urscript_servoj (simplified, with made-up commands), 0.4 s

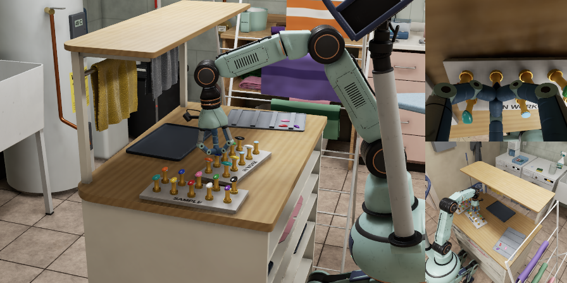R joints -14 12 87 -1 75 145, 455 114 906, -13 1 -99, -65 -75 8, 1, tips 0 -9 130, 8 4 130, -7 4 130. Torso joints 83. Base. Camera -60 1735 1600, 29 -89 -36, -95 -31 0
servoj([-0.2452, 0.2118, 1.5172, -0.0174, 1.3137, 2.5352])
rq_move(253)
set_thumb([0.000, -0.009, 0.130])
set_index([0.008, 0.004, 0.130])
set_middle([-0.007, 0.004, 0.130])
set_torso([0.083])
set_base([0.000, 0.000, 0.0000])

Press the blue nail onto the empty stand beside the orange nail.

servoj([-0.2449, 0.2061, 1.5088, -0.0171, 1.3313, 2.5347])
rq_move(251)
set_thumb([0.000, -0.013, 0.132])
set_index([0.009, 0.006, 0.131])
set_middle([-0.010, 0.005, 0.130])
